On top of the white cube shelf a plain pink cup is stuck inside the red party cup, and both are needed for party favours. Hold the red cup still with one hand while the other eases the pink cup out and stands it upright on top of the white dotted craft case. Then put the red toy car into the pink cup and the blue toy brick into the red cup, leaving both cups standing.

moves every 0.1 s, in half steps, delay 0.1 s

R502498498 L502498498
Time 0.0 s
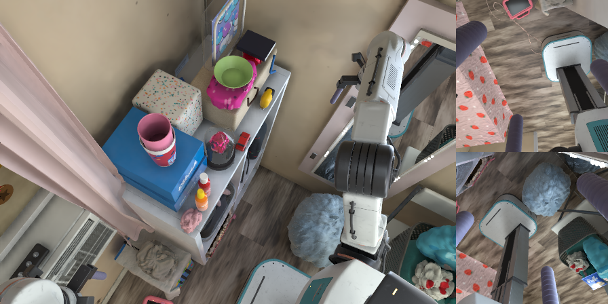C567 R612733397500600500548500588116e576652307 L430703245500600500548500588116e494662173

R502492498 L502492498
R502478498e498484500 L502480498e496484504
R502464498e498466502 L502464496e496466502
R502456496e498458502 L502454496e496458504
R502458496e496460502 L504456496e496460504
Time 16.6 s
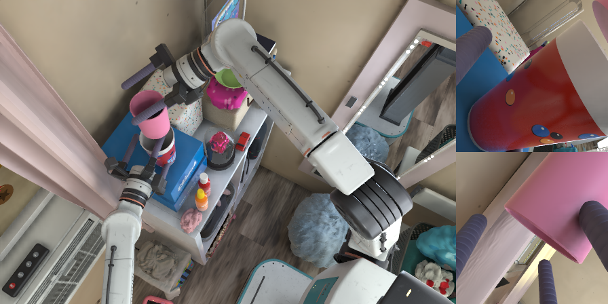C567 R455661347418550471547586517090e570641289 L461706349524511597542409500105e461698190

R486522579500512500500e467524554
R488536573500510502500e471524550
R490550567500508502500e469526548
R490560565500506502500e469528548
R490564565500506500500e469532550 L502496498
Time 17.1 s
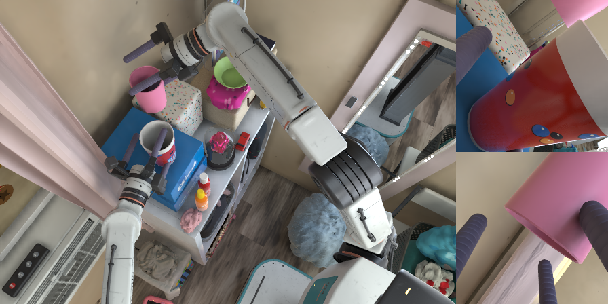C567 R451670370416550479549587512090e562646303 L461706349524511597542409500105e461698190

R490564565500506500500e471534552
R491560557e473536548
R493556548502504500500
R494550536502504500500
R497542522
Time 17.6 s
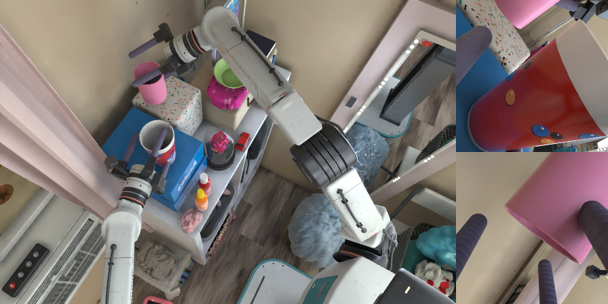C567 R447688387416550482549586510090e556654315 L461706349524511597542409500105e462698190

R501532510
R502524504
R502516498
R502508496500500500523 L502498498500500500511
R502502496
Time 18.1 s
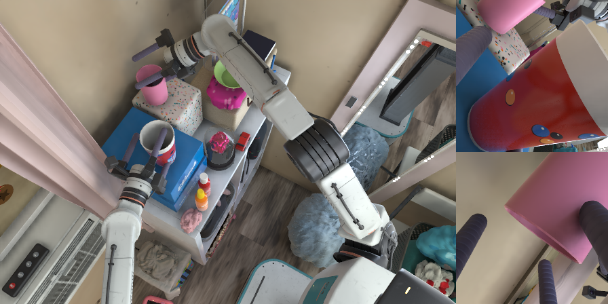C567 R447697391415550483549586510090e554657318 L461706349524511597542409500105e462698190

hold
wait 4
L502498496
R502496496 L502498494
hold
hold
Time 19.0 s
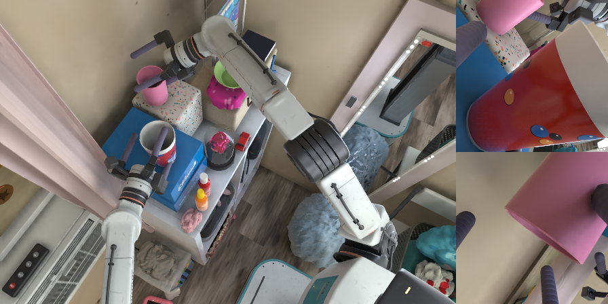C567 R447698391415550483549586510113e554657318 L461706349524511597542409500116e462698190

R502498496
hold
R506494498 L502496494
R526480503 L497494474
R548464505e518488501 L491490450
R564456498502498500500e524482495 L488486431
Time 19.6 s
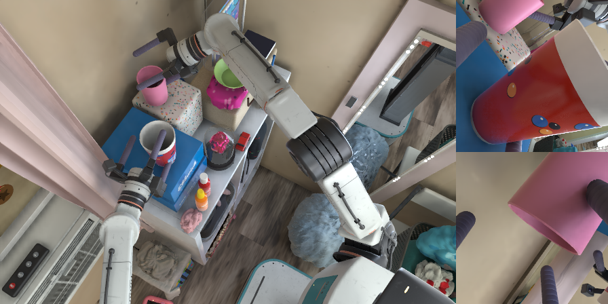C567 R450696392415550483549586510113e556655318 L460705346524511597542409500116e461697187

R572458490504496498460 L485484419
R583468477508494494460 L481482409
R594482467511490489460e534466462 L479482403
R602498460515488489460e531468454 L476480399
R606510456515486489466e535472454 L479482403
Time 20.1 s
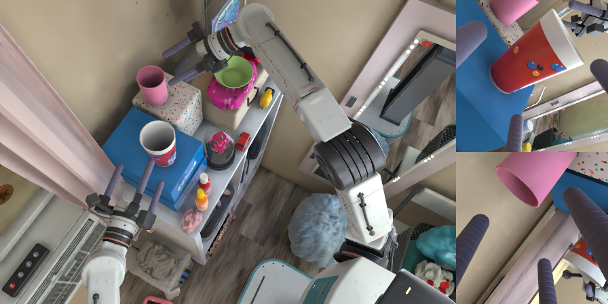C567 R473688387419555482552583519074e566646311 L455701322523511597542409500116e462696166

R608522458513486489500e534476456 L486486427
R608530462513486489500e528480458 L491490454
R606542468513486489500e524486463 L497496480
R604550470513486489500e518490469 L500500496500500500500
R601556472511484489500e511492475
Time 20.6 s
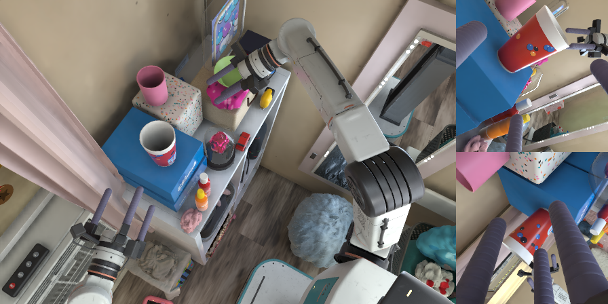C567 R502696377426564481556575537052e577639297 L451699307524511597542409500116e466697152

R597564473513482487500e503496482 L502498502
R591572477513482487500e497500488 L502498500
R585580481513482489500e486506497
R575590488513482489500e474510507
R562600495515480487500e463514520
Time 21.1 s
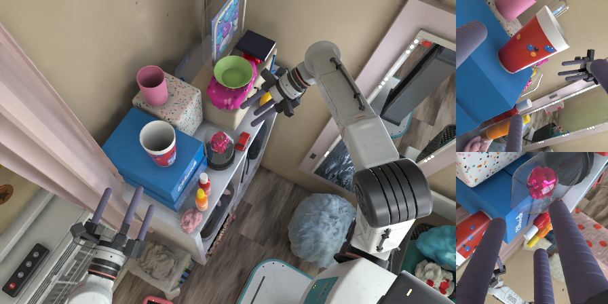C567 R526715370435573479555564554052e578637291 L451699307523510597542409500116e466697152

R542606506515478487500e450522535
R523608515513478487500e442530545
R503604520513480489500e439536552
R487592525512482491500e441538547
R485566521510486493500e454534539
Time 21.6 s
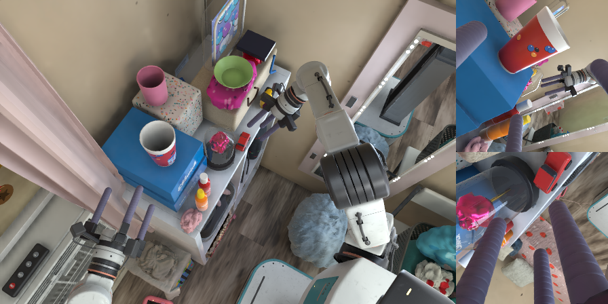C567 R533744374447582478548550572052e566644300 L451699308523511597542409500116e466697152

R489540513506492496500e469524524
R494516504
R500502500502500500500
hold
hold
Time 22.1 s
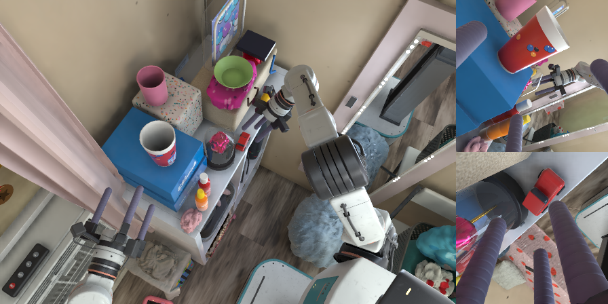C567 R530752376451584478545547576052e560649306 L451699307523511597542409500116e466697152

hold
hold
R502500500 L502498500
R502500502 L502498502
hold
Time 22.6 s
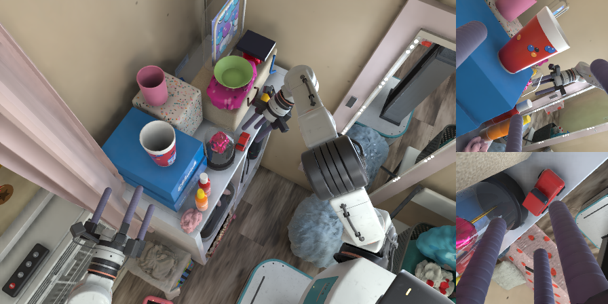C567 R530753377451584478545546576052e560649306 L451699308523511597542409500116e466697152

R502498500
hold
hold
R490518493
R477540487
R473548487e468524508
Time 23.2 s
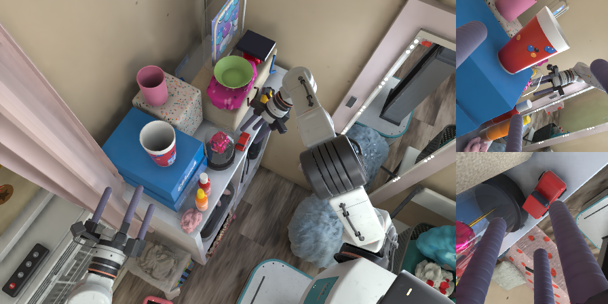C567 R528756376451584478545547576052e559649307 L451699308523511597542409500116e466697152

R475544487
R479536489
R485526491
R494516494
R496512494
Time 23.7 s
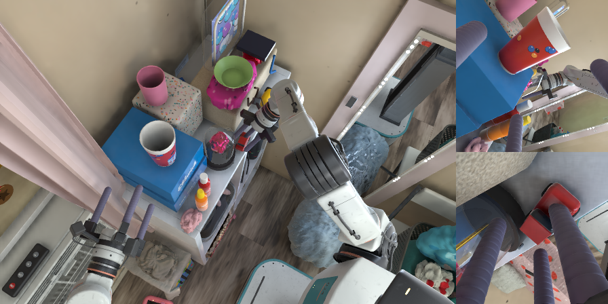C567 R522766373451584478545547576052e553654308 L451699308524511597542409500116e466697152

hold
hold
hold
R502498500500500500460
R504498500500500500460
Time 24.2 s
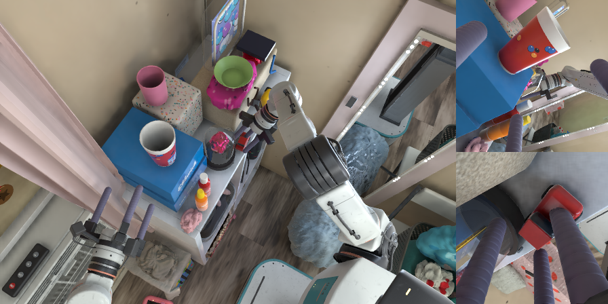C567 R521767373451584478545546576052e552654309 L451699308523511597542409500116e466697152

R504498498500500500460
R502500498500500500461
hold
R502498500
hold
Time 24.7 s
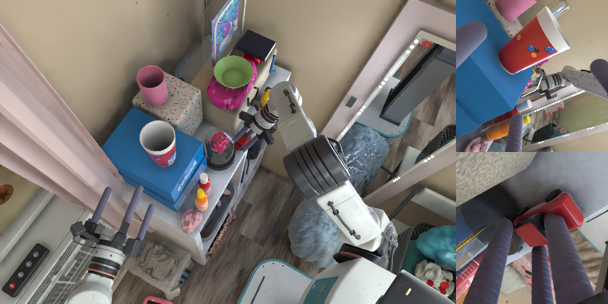C567 R521767373451584478545547576038e552654309 L451699308523511597542409500116e466697152

hold
hold
hold
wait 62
R514476505e502496498
R529454510e514486493
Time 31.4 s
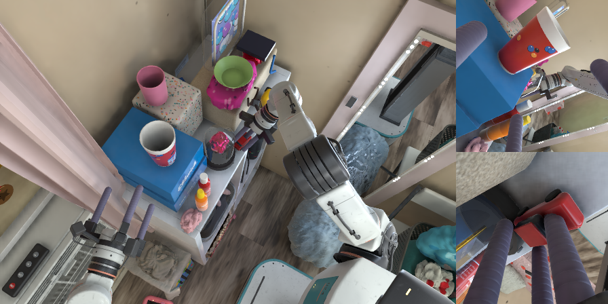C567 R521767373451584478545546576038e553654309 L451699308523511597542409500116e466697152

R537440512e526480495
R539432512498504504500e536476494
R535420508497510512500e549466489
R526408501493518520500e565458484
R510396497490528529500e577456476
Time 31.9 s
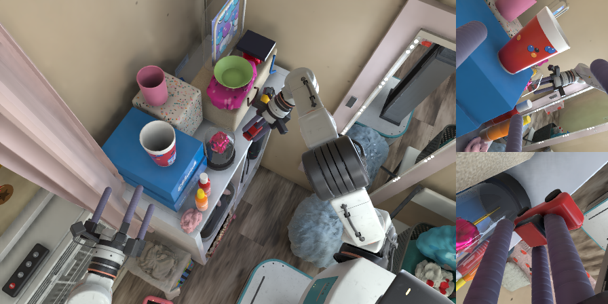C567 R530751376446582479546549574038e562647305 L451699308523511597542409500116e466697152

R492390496488532535500e562466466
R470388498486530537500e542478466
R450392501484528537500e522486467
R438398505484526535500e510492471
R430404510486522533500e515492479
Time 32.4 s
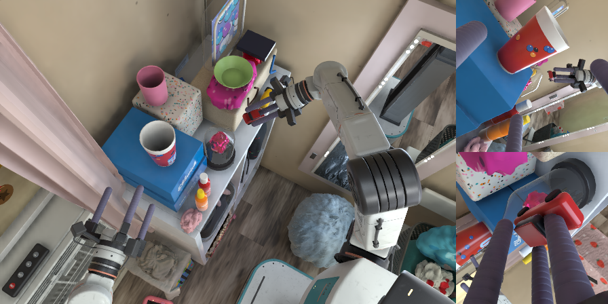C567 R525721376420559490545571553038e576639295 L451699308523511597542409500116e466697152

R425408512486520531500e519494489
R423412514484520531500e514496493
R419418517484518531500e504498502
R413426517484516529500e494502508
R407432519484516529500e487506515
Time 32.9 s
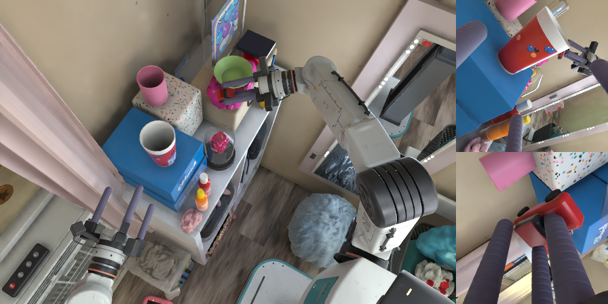C567 R503697380406533499531589533038e580637291 L451699308524511597542409500116e466697152

R403438523484516531500e479508521
R401448526482514531500e472512530
R401458526482512531500e466516538
R401468528482512533500e471518552
R405480529480512533500e469524560
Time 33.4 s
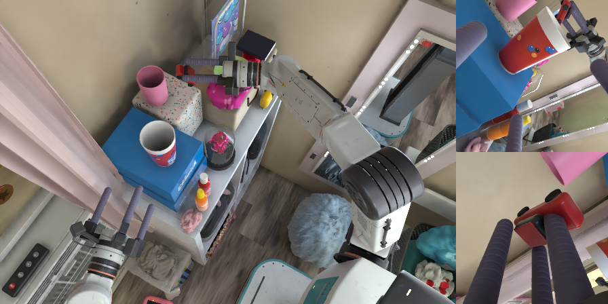C567 R476681386401507508508599514038e575639297 L451699308523511597542409500116e466697152

R419494527482508529500e463528556
R435502522485506523500
R459506516491506517500
R478506507495504510500
R492502502
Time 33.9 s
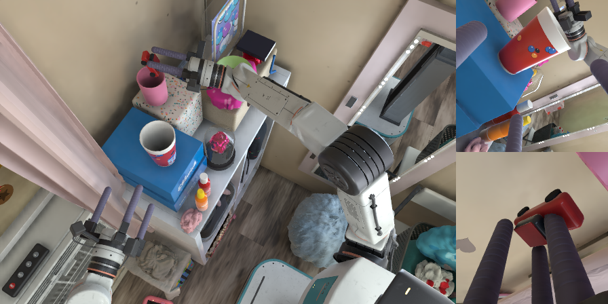C567 R455679393403485516484599499038e568645309 L451699308523511597542409500116e466697152

hold
hold
hold
hold
hold
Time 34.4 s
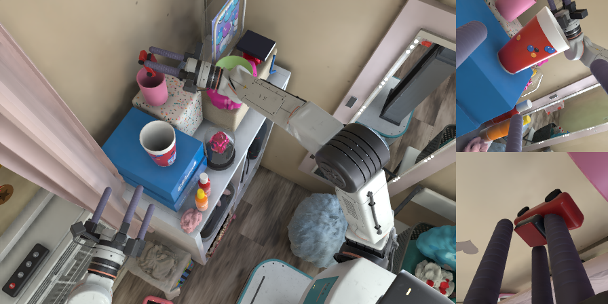C567 R454679393403483517482598498038e567645310 L451699308523511597542409500116e466697152

R504498498
hold
hold
hold
hold
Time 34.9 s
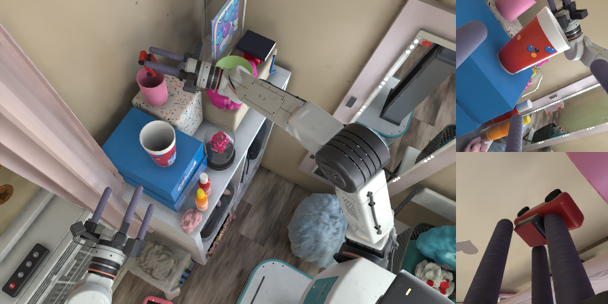C567 R454679393403483517482598498038e567645310 L451699308523511597542409500116e466697152

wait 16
R502516500
R502532500
R502534500
R502528500e495512524
R502520500e501508526
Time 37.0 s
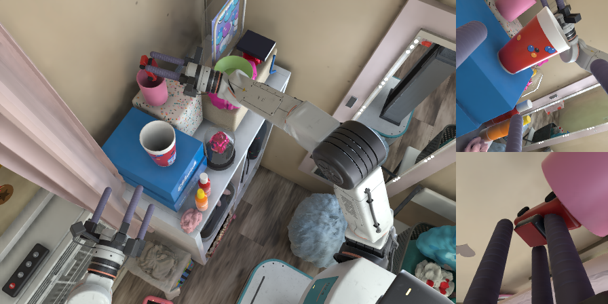C567 R454685393403483517482598498038e566647313 L451699308523511597542409500116e466697152

R504510500500500500522e503506524
R504502498
hold
R502498498
hold
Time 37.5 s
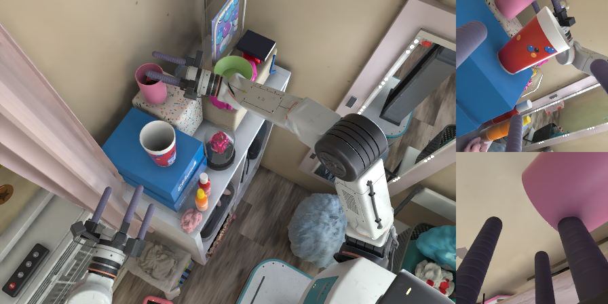C567 R454688393403483517482598498060e568647316 L451699308523511597542409500116e466697152

hold
hold
hold
hold
hold
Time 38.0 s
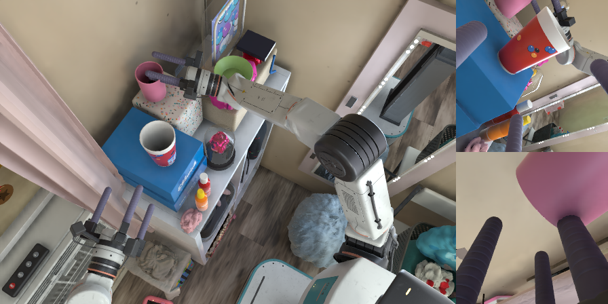C567 R454688393403483517482598498060e568647316 L451699308523511597542409500116e466697152

R504498498
R506498498
hold
hold
hold
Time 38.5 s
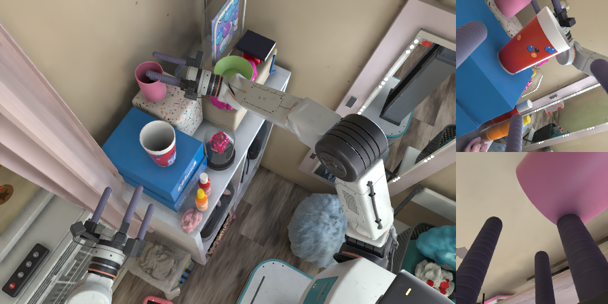C567 R454688393403483517482598498060e568647316 L451699308523511597542409500116e466697152

R526494495
R553490489
R575486488
R585486485500502498531e545476479
R598488489500504494500e548474465
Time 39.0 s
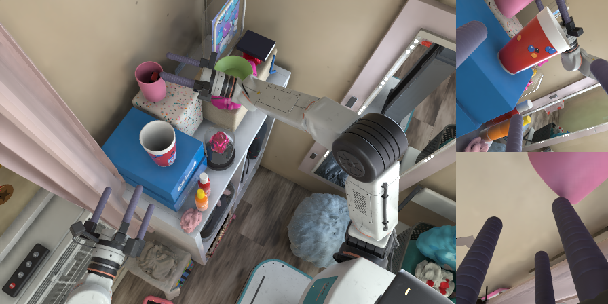C567 R466686391403483518482598498060e576643315 L451699308524510597542409500116e466697152

R603490488500506492500e554474459
R610496494497506490500e554476457
R612504500497506488500e525482447
R614516506497508488500e491492444
R613526508497508490500e480498459
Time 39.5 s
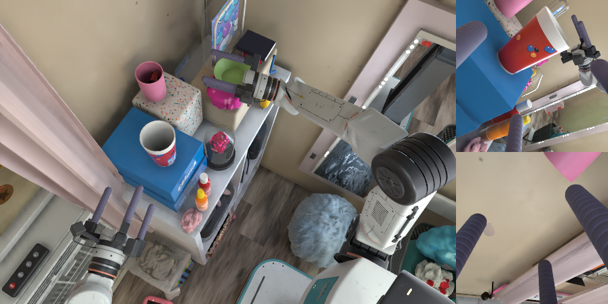C567 R496686390403492524491600498091e590636302 L451699308524511597542409500116e466697152

R609534512497508490500e487500483
R607542516497506490500e498502504
R605550520497506490500e485506519
R601558522500506492500e482508531
R596564525500506492500e497508548
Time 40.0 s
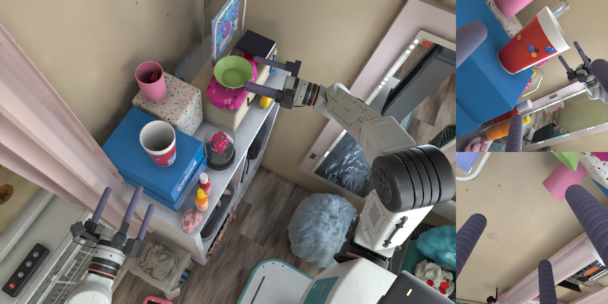C567 R525698394405501531500600496091e588635297 L451699308524511597542409500116e466697152

R592570527497508490500e509510560
R588576529497508490500e512512567
R580580530497506490500e510520576
R570586532497506490500e505526582
R560592535499508490500e503534586
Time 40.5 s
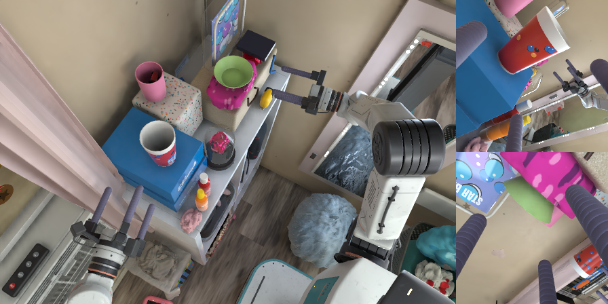C567 R548719402407510537508599494091e591638313 L451699308523511597542409500116e466697152

R546598535499508490500e497542590
R532600536497506490500e491548589
R516598535497506490500
R502592532500508492500
R493568522500506494500
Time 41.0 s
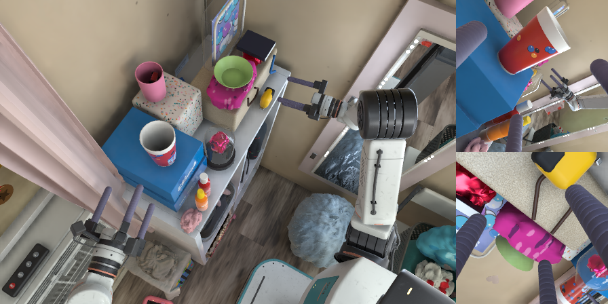C567 R557746413411518542516598492091e591650337 L451699308523511597542409500116e466697152

R493542510498504494500
R496516502
hold
hold
hold
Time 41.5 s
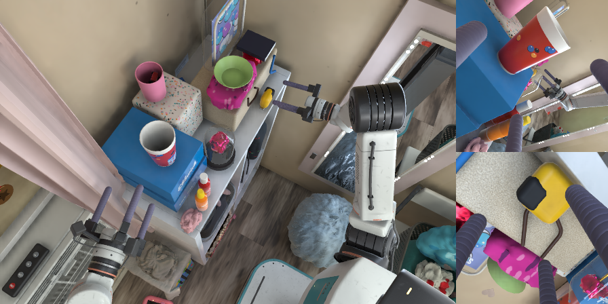C567 R556755415413521544519598490091e590656345 L451699308523511597542409500116e466697152

hold
R500498498
R498498498
hold
R500498496
hold
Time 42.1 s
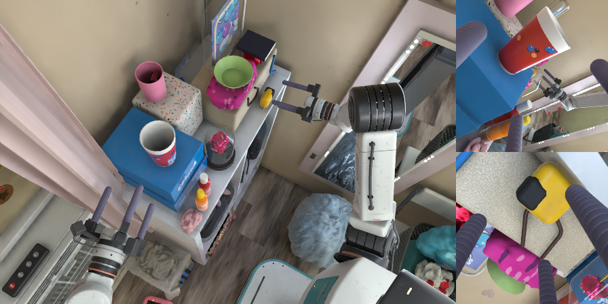C567 R555755415413521544519598490091e590656344 L451699308523511597542409500116e466697152

hold
hold
R484504509
R467510518
R461512520
R465510518
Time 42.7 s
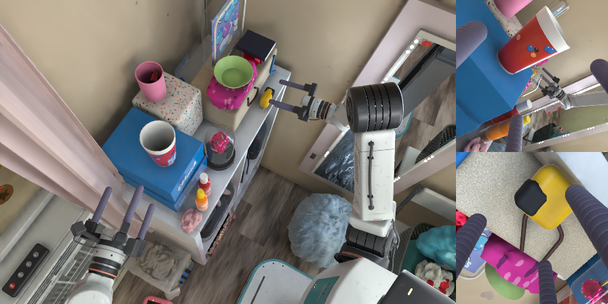C567 R552756417413521544519598490091e588657346 L451699308523511597542409500116e466697152

R473506514
R480502509e480512505
R486502505
R490500503
R496498500
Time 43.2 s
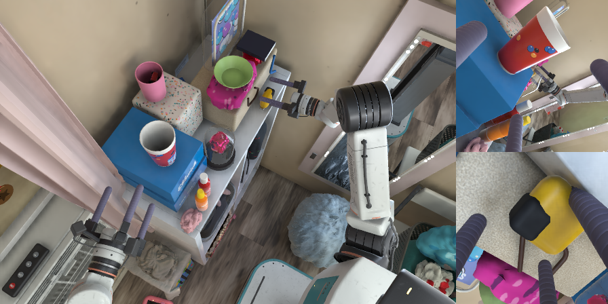C567 R544759422413521544519598490091e585660347 L451699308523511597542409500116e466697152

hold
R502498498500500500472
hold
hold
hold
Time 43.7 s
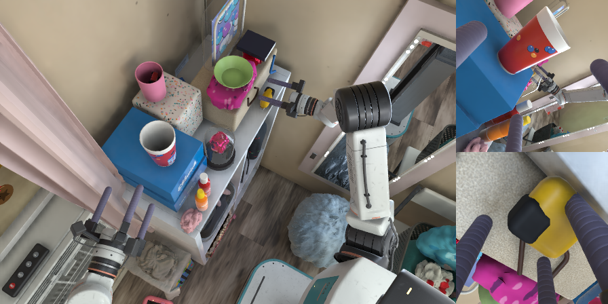C567 R543759422413521544519598490073e584660347 L451699308523511597542409500116e466697152

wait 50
R502496496
hold
hold
hold
R502496498
hold
hold
hold
hold
L502498496
hold
hold
hold
hold
R517476485
R530454472502498500500
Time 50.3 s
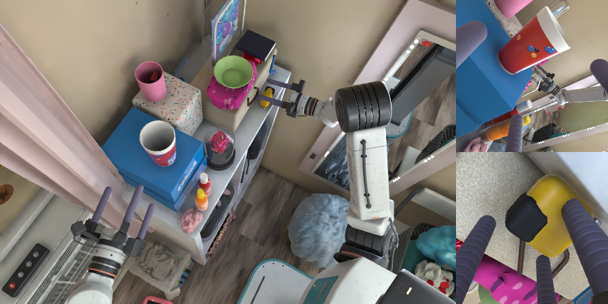C567 R544759422413521544519598490073e584660347 L451699308523511597542409500116e466697152

R532432456502496500500e509458451
R525420443500494502500e504450434
R510412433500492502500e499446418
R494408432500492500500e495448404
R476406433500492500500e488452395
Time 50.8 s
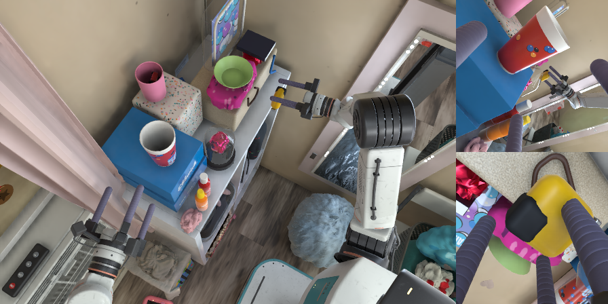C567 R550739408411521540519598491073e587647331 L451699308524511597542409500116e466697152

R462408436500492500500e484460391
R450412439500492502500e480470389
R441416441500492502500e478482393
R431420448500492500500e476490397
R421426452500494500500e475498405
